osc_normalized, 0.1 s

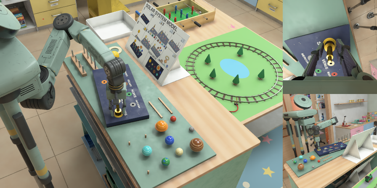R 501 -157 63, 0 1 -100, -78 63 1, 36. Base. Camera -17 -914 1029, 48 55 -69, 75 -66 0

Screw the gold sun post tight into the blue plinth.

[0.000, 0.000, 0.000, -0.007, -0.011, 0.324, 0.39, 0.000, 0.000, 0.000]
